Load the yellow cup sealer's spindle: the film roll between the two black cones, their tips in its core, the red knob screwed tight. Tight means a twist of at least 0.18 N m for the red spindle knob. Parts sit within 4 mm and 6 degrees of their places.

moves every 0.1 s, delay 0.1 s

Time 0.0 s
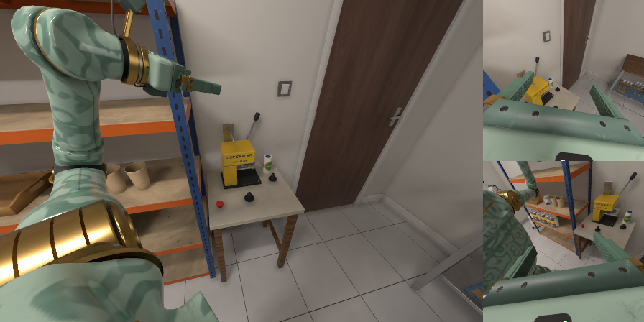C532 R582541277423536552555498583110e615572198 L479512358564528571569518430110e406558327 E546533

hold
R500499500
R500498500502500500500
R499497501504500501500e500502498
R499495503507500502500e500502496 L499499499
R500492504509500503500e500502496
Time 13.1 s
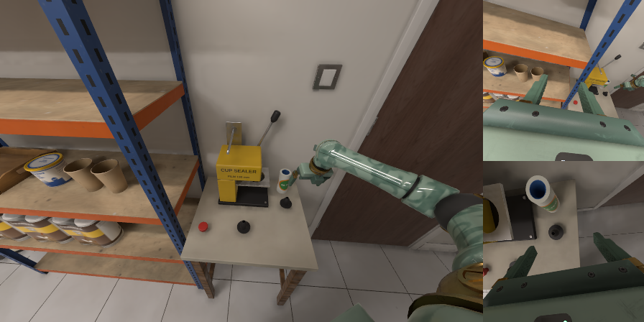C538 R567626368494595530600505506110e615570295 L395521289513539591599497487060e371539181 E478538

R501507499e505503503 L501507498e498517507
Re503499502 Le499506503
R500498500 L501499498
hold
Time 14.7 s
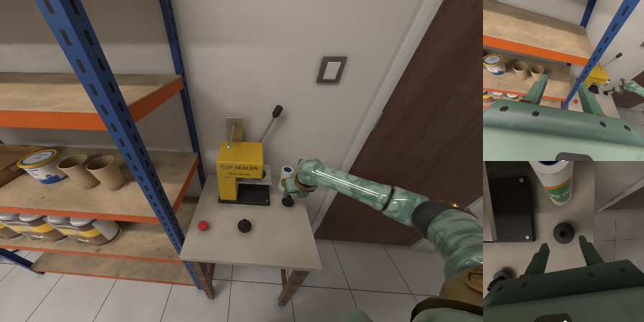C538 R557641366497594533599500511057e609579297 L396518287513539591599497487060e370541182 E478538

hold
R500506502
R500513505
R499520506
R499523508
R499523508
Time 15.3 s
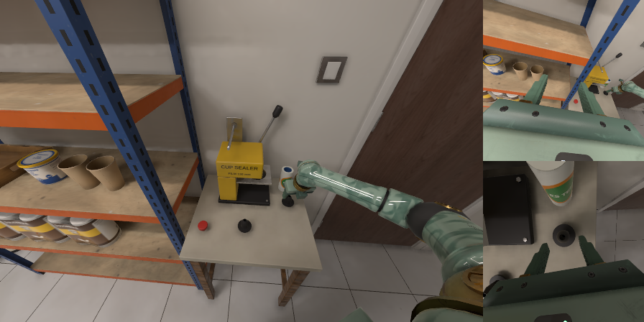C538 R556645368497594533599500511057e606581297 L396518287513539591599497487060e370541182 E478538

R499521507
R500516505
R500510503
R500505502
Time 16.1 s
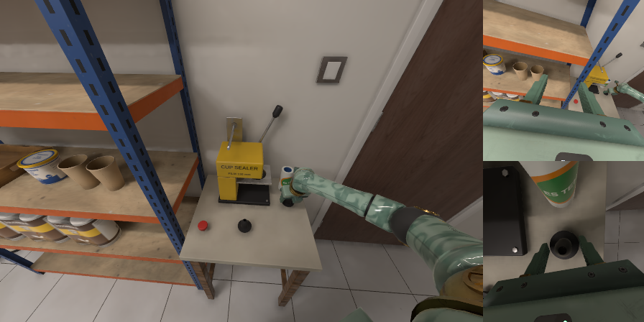C538 R556656372496594533599500511057e601586298 L396518287513539591599497487060e371541182 E478538

R500499500500500500460
R500500500500500500490
R500500500500500500490
R500499500500500500490
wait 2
R500500499
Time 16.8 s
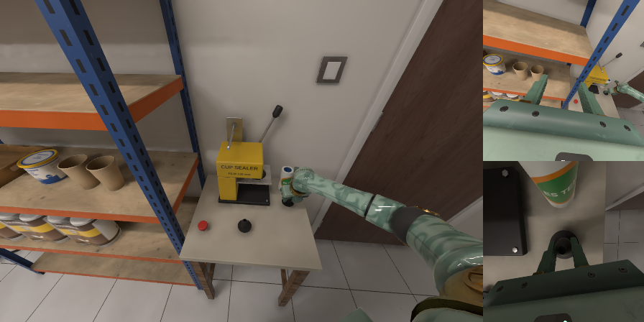C538 R556656372496594533599500511027e601586298 L396518287513539591599497487060e370541182 E478538

hold
hold
hold
R500490500501500499500
R499480499503500499500
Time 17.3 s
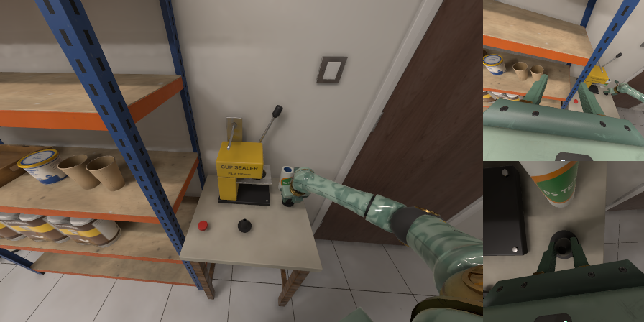C538 R556655371497594533599500511027e601586298 L396518287513539591599497487060e370541182 E478538

R494471493508499499500
R488468486513499498500
R480469481516499497500
R475471479518499497500
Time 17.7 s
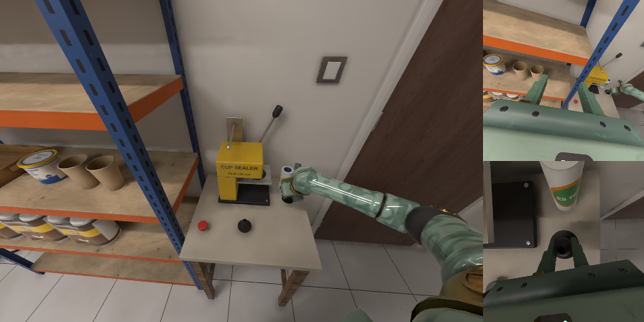C538 R553643368499589546599496511027e606583296 L396518287513539591599497487060e370541183 E478538

R472475480518499497500
R471477481519499497500
R471478483519498496500
R472479486519498497500e484524491
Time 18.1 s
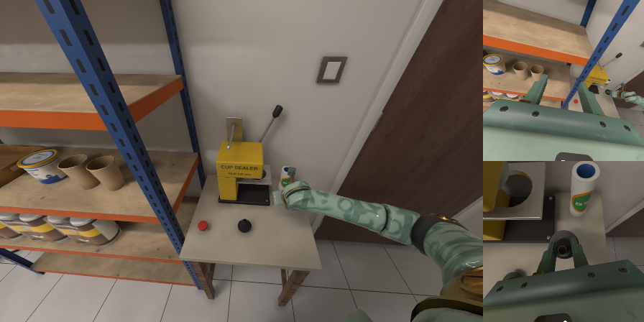C538 R541632360501574568599489511027e607586293 L396518287513539591599497487060e370541182 E478538

R471480487519498497500e481525491
R471479488519499497500
R471479489520499497500
R471479491520498497500
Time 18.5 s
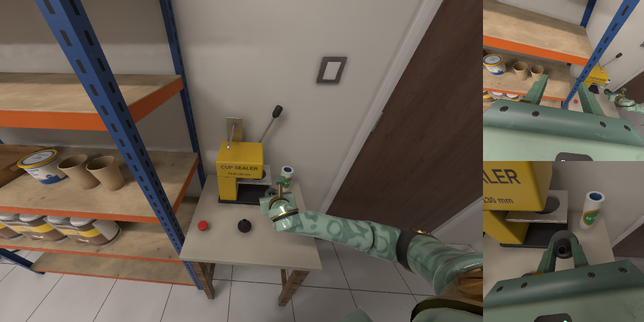C538 R530624355502553585598482508027e600595290 L396518287513539591599497487060e370542183 E478538

R470479492520498497500
R470478493519498498500
R469477493519498498500
R469477494519498498500
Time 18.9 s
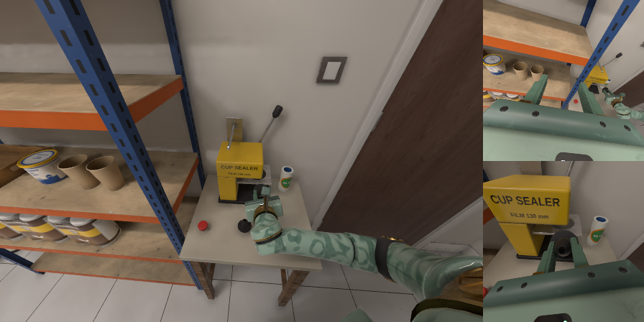C538 R518615352502528596597477505027e590602289 L396518287513539591599497487060e371542183 E478538

R468476495520498498500
R467475496519498498500
R466472498519498498500
R465470500519498498500
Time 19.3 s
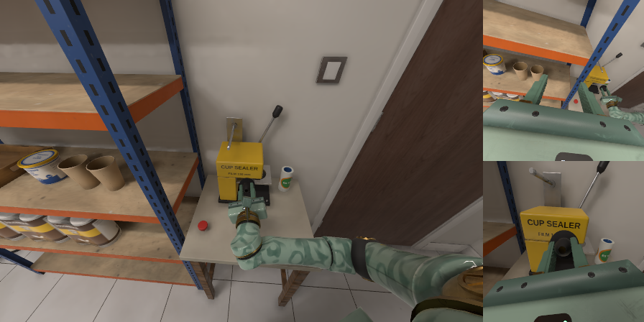C538 R504604350501500600596474500027e578606290 L396518287513539591599497487060e370542183 E478538

R467470504518498498500e471493517
R471470507517498498500
R480474509514498498500
R489480509510499499500
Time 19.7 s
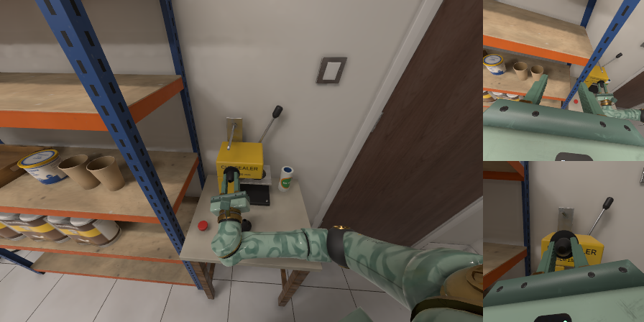C538 R491592351498475597596472494027e566604297 L396519287513539591599497487060e371542183 E478538

R496487507
R499492505502500500500
hold
hold
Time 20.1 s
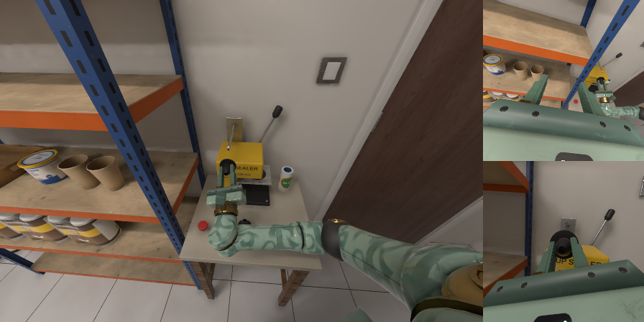C538 R489588354498468595596471493027e563602300 L396519287513539591599497487060e370542183 E478538

hold
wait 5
R500495501
R500489502
R500484503
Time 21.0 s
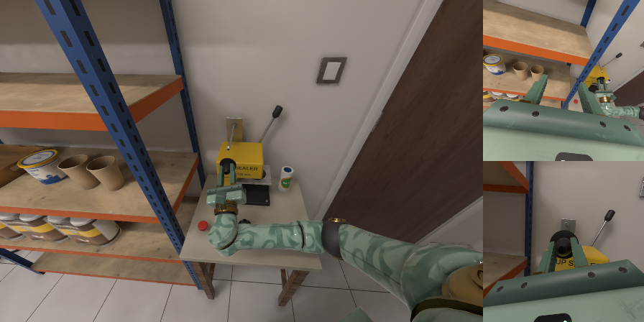C538 R489586355498468595596471493027e563602300 L396519287513539591599497487060e370542183 E478538

R500482503
R500482502
R500483502501500500500
R500488502
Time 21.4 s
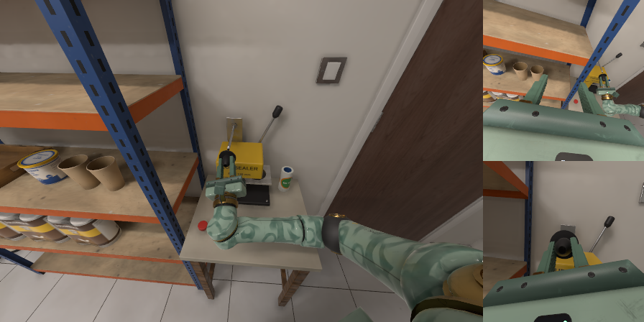C538 R489580356498469595596471493027e563600302 L396519287513539591599497487060e370542183 E478538

R500492503
R500495504
R501497505
R501499506
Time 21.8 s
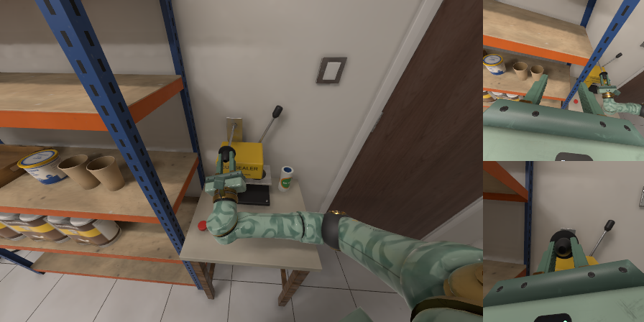C538 R489577357498468595596471493027e563598304 L396519287513539591599497487060e370542183 E478538

R501500506
R501500505
R501499504
R501499503
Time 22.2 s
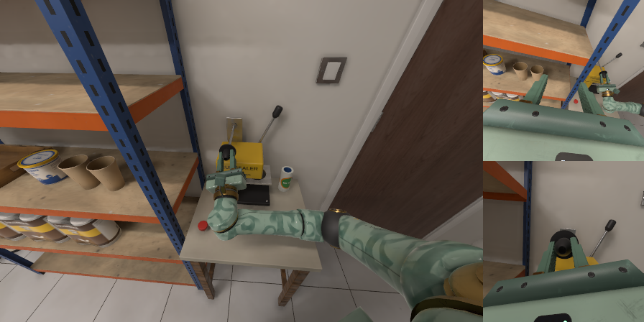C538 R489577360498468595596471493027e563598305 L396519287513539591599497487060e371542183 E478538

hold
hold
hold
R501500506
R502500514
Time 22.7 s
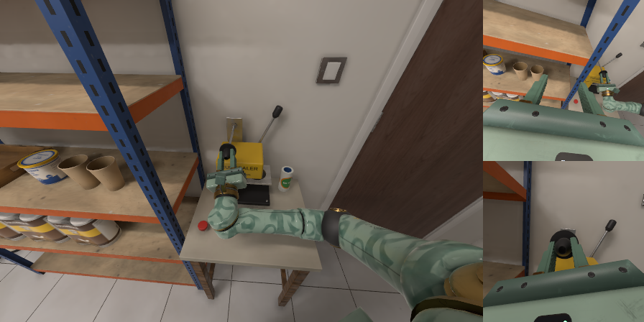C538 R490577360497468595596471493027e563597305 L396519287513539591599497487060e370542183 E478538

R502499522e501490510
R503499526
R503499528
R503499526
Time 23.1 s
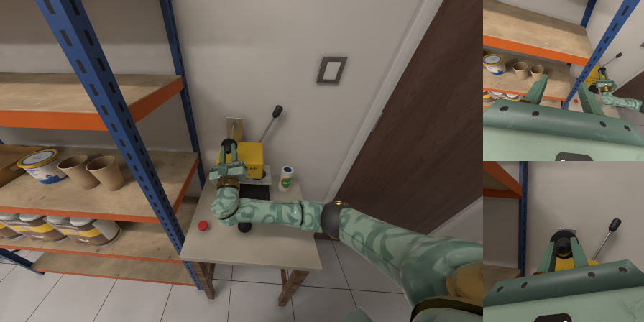C538 R490577370497468595595471493027e564594308 L396519287513539591599497487060e371542183 E478538

R502499519
R502499513500500500524
hold
R501499502
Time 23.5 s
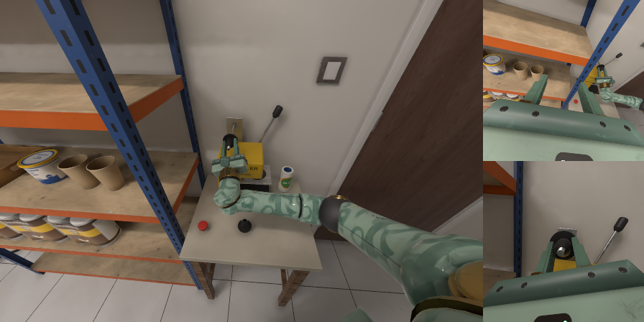C538 R491577377497468595595471493048e563591311 L396518287513539591599497487060e371542183 E478538

hold
hold
hold
R499500489
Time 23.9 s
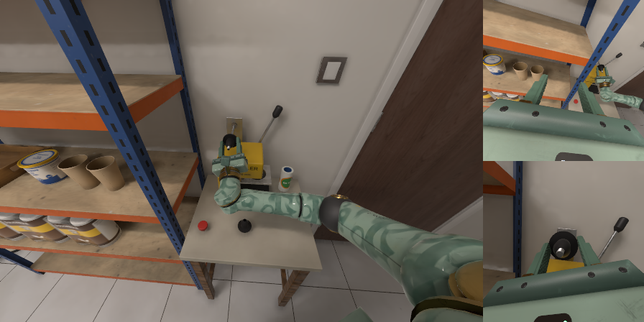C538 R491577378497468595595471493051e563591311 L396518287513539591599497487060e371542183 E478538

R499500477499500500500
R501499467496501501500
R507500464493501502500
R521501468489502503500e515512486
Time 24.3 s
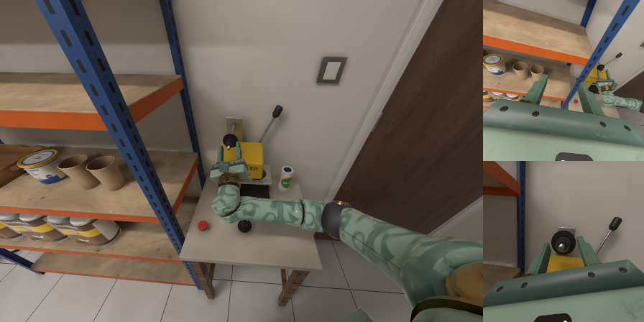C538 R491576368498471596596472493051e564594308 L396518287513539591599497487060e371542183 E478538

R534501477485503504500
R543503489483504505500
R545506497481504505500
R543509504481504505500
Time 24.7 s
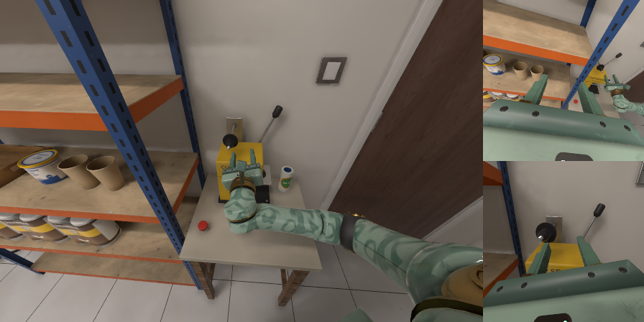C538 R505578360503493600597476496051e573598302 L396519287514539591599497487060e370542183 E478538

R540511508481504505536
R538513511480504505500
R535513512480503505500
R533514513481503505500
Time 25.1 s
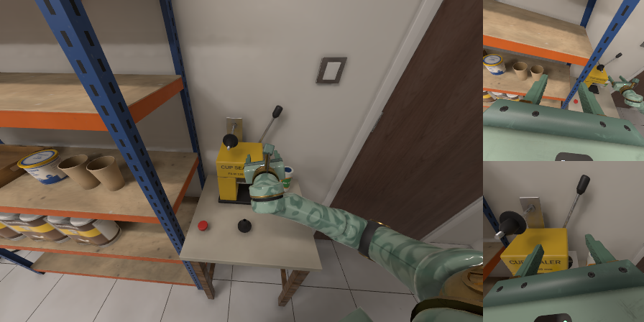C538 R521583364507521598598481497088e582599298 L396519287514539591599497487060e370542183 E478538

R532515513481504505500
R530517514481504505500
R528518515480503505500
R527519516480503505500
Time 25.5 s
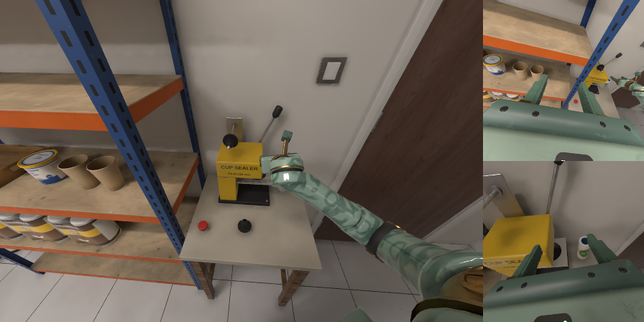C538 R534589370508547588599488497087e588598296 L396519287513539591599497487060e370542183 E478538

R527520517480503505500
R526522517481503505500
R526524518481503504500
R524527520481503504500
